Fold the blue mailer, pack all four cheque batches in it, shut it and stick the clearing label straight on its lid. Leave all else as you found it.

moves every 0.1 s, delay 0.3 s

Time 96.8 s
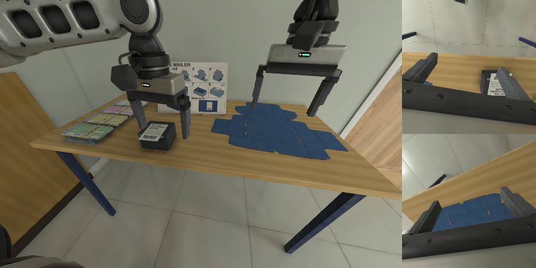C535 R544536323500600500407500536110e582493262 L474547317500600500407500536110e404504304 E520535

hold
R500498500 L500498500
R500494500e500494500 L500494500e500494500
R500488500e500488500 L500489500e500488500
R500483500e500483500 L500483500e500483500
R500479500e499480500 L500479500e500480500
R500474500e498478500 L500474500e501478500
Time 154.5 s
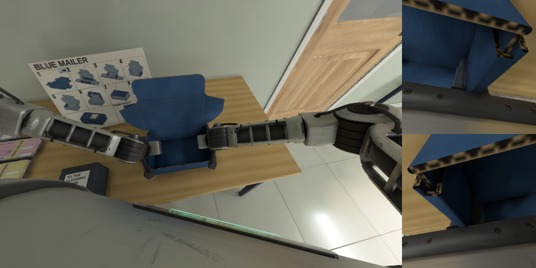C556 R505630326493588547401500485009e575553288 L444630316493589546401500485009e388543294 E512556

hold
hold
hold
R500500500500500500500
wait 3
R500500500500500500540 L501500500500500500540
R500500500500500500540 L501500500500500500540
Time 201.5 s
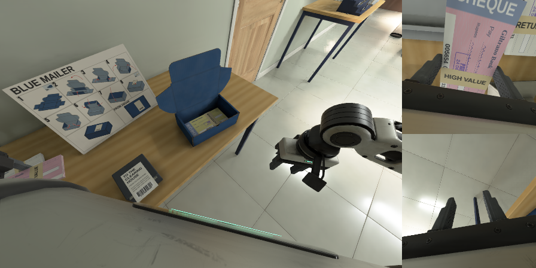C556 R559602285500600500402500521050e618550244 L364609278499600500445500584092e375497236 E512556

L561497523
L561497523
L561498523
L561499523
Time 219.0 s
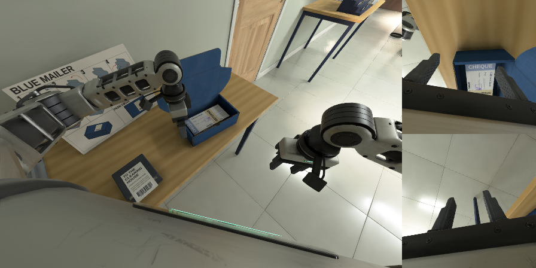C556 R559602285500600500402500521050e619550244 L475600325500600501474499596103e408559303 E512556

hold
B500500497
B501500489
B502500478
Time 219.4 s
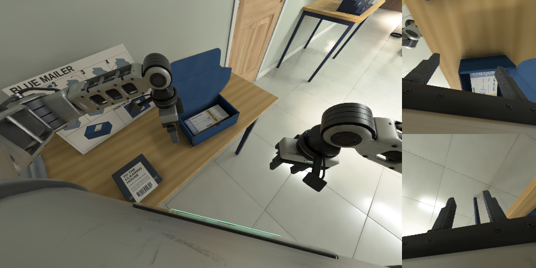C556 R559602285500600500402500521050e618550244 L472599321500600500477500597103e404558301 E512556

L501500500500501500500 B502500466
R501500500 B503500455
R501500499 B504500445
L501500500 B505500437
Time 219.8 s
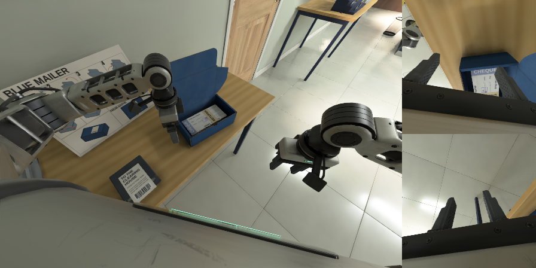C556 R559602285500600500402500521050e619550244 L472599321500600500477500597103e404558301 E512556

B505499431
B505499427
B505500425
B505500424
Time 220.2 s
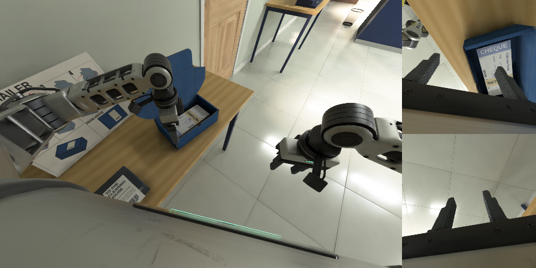C556 R559602284500600500402500521050e619550244 L472599321500600500478500598103e404558301 E512556

B505500425
B505500429
B505500434
B504499440
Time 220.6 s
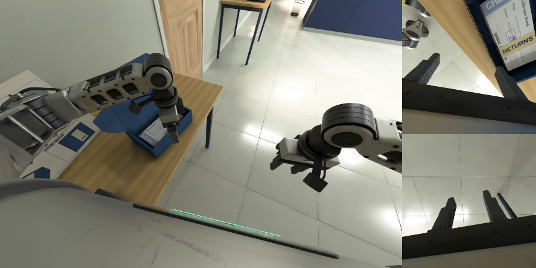C556 R559602284500600500402500521050e619550244 L472599321500600500478500598103e404558302 E512556

B504499448
B503500459
B502500470
L499500500 B501500481
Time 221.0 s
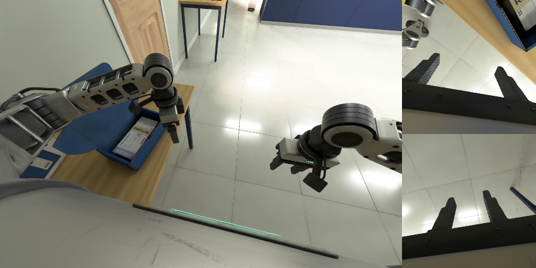C556 R559602284500600500402500521050e619550244 L472599321500600500478500598103e404558301 E512556

B501500492
R499500501 L499500500 B505500499
B512500501
B521500500
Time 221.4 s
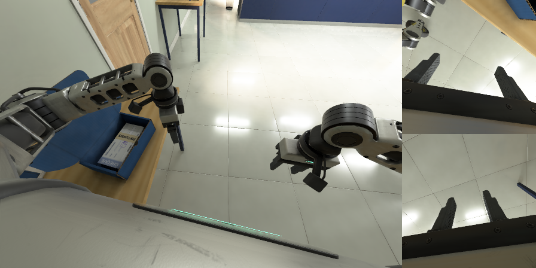C556 R559602284500600500402500521050e619550244 L472599321500600500478500598103e404558302 E512556

B530500500
B539500500
B546500500
B552500500
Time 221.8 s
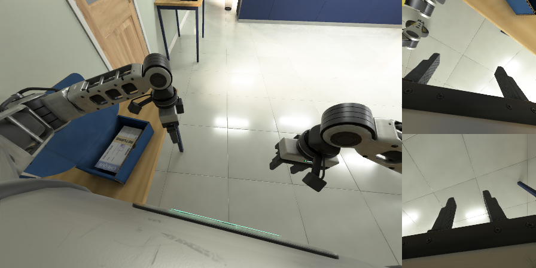C556 R559601285500600500402500521050e619550245 L472599321500600500478500598103e404558302 E512556

B557500501
B562500501
B565500501
B567500500
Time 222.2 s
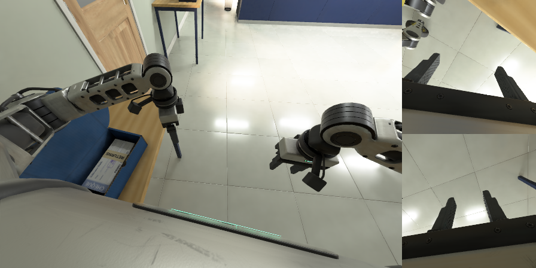C556 R559602285500600500402500521050e618550245 L472599321500600500478500598103e404558302 E512556

B568500500
B569500501
B568500501
B566500501
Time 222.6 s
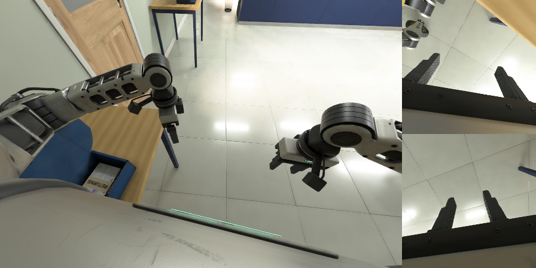C556 R559602285500600500402500521050e618550244 L472599321500600500478500598103e404558301 E512556

B562500501
B557500500
B552500500
B546500501
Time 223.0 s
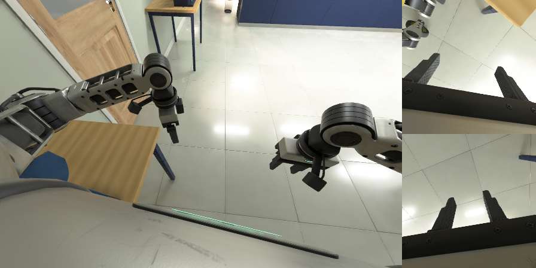C556 R559602285500600500402500521050e618550244 L472599321500600500478500598103e404558301 E512556

B539500501
B531500500
B523500500
B514500500
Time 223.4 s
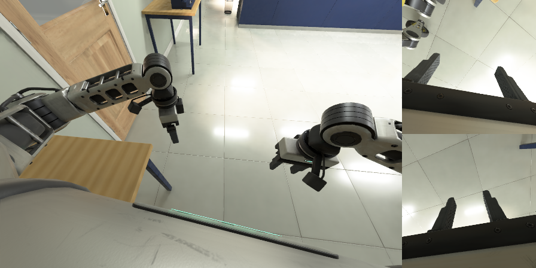C556 R559602285500600500402500521050e618550244 L472599321500600500478500598103e404558301 E512556

B505500501
B499500510
B495500523
L499500500 B494500530
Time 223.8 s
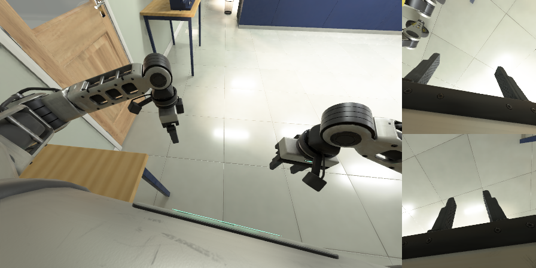C556 R559602285500600500402500521050e618550244 L472599321500600500478500598103e404558301 E512556

B496500523
hold
B500500501
B500500502
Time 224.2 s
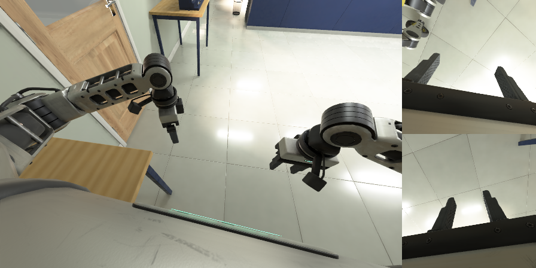C556 R559602285500600500402500521050e619550244 L472599321500600500478500598103e404558301 E512556

L500500500 B499500505
B499500506
B499500508
B498500510
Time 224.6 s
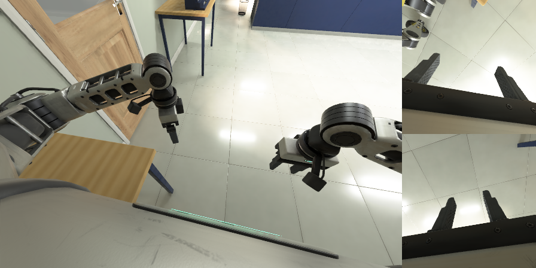C556 R559602285500600500402500521050e618550244 L472599321500600500478500598103e404558301 E512556

B498500511
B498500512
B497500513
B497500514
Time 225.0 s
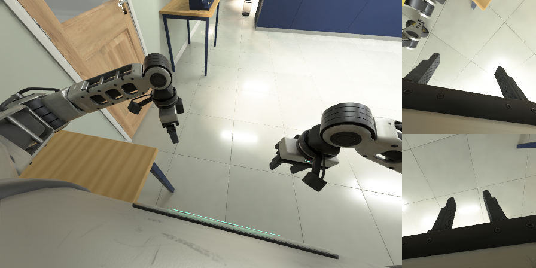C556 R559602285500600500402500521050e618550244 L472599321500600500478500598103e404558301 E512556

B497500515
B497500516
B497500517
B497500517
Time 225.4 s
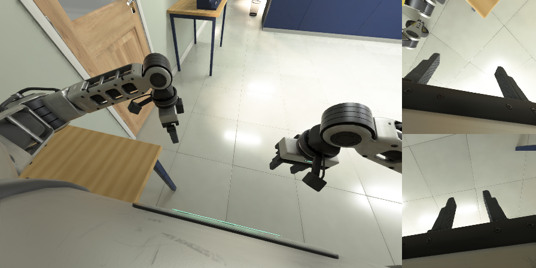C556 R559602285500600500402500521050e618550244 L472599321500600500478500598103e404558301 E512556

B497500517
B497500517
B497500517
B496500517
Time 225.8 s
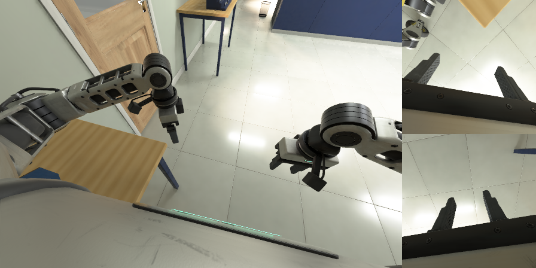C556 R559602285500600500402500521050e618550244 L472599321500600500478500598103e404558301 E512556

B496500517
B497500516
B497500515
B497500514
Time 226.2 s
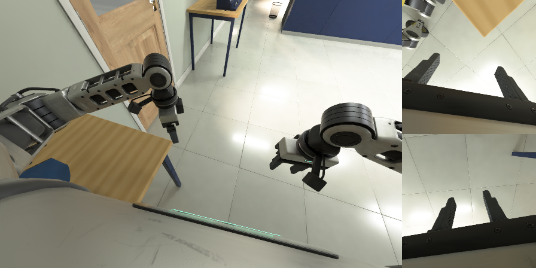C556 R559602285500600500402500521050e618550244 L472599321500600500478500598103e404558301 E512556

B498500514
B498500513
B498500511
B498500509
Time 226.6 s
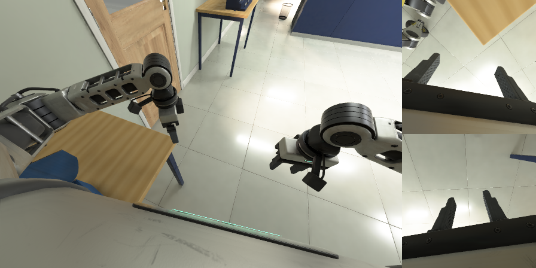C556 R559602285500600500402500521050e618550244 L472599321500600500478500598103e404558301 E512556

B498500508
B499500507
B499500505
B499500503
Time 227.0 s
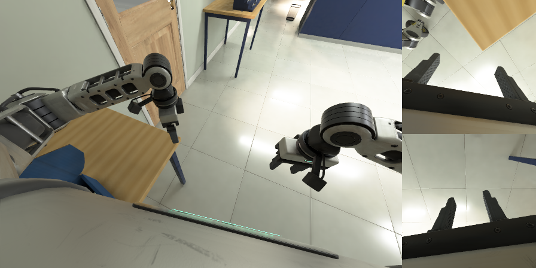C556 R559602285500600500402500521050e618550244 L472599321500600500478500598103e404558301 E512556

hold
hold
B500500501
hold
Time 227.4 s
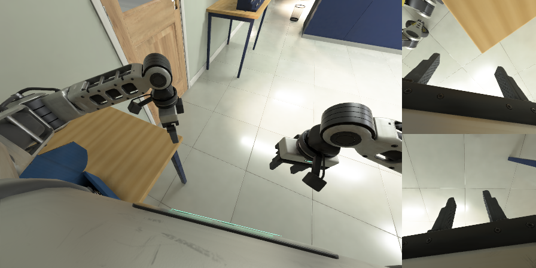C556 R559602285500600500402500521050e618550244 L472599321500600500478500598103e404558301 E512556

B500500502
B500500503
B499500503
B499500503
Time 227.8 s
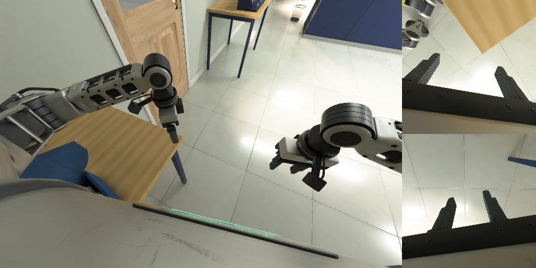C556 R559602285500600500402500521050e618550244 L472599321500600500478500598103e404558301 E512556

B499500504
B499500505
B499500505
B499500506
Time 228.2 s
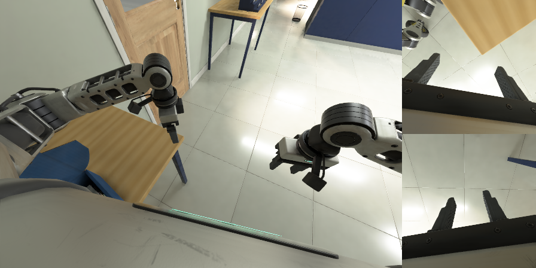C556 R559602285500600500402500521050e618550244 L472599321500600500478500598103e404558301 E512556

B499500506
B499500506
B499500507
B499500508
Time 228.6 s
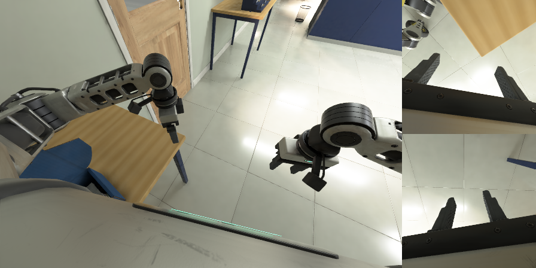C556 R559602285500600500402500521050e618550244 L472599321500600500478500598103e404558301 E512556

B499500508
B498500507
B498500508
B498500508
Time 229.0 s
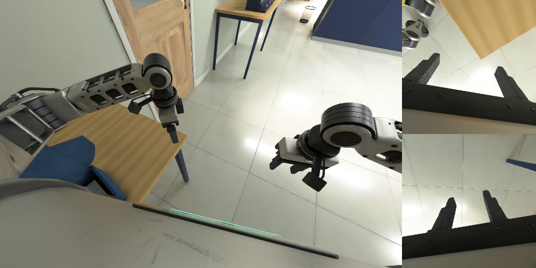C556 R559602285500600500402500521050e618550244 L472599321500600500478500598103e404558301 E512556

B499500509
B499500509
B498500509
B498500508
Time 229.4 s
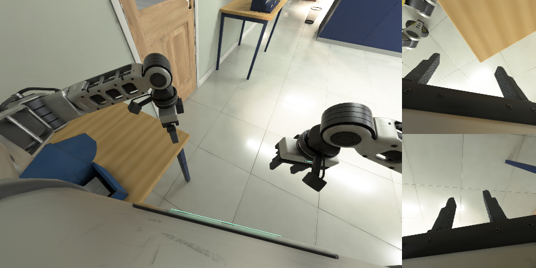C556 R559602285500600500402500521050e618550244 L472599321500600500478500598103e404558301 E512556

B498500509
B498500509
B498500509
B499500508
